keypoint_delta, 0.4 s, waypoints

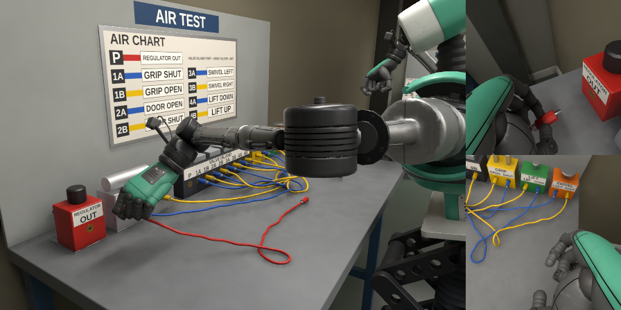R 526 121 1262, -7 90 -44, -65 29 70, 20, tips 16 22 106, 17 72 108, 6 43 74, -10 40 66, -22 40 59. L -216 320 666, -34 91 22, 55 0 83, 1, tips 20 -35 106, 19 -57 107, 7 -45 63, -10 -43 56, -22 -42 51. Base. Camera 404, 0 27 96, 100 0 0

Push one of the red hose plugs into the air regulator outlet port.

R500500500503499497497502504t500499500i500500500m500500500r500500500l500500500 L447545486495499499500499507t502478487i505521486m500501500r500500500l500500500 B500500500
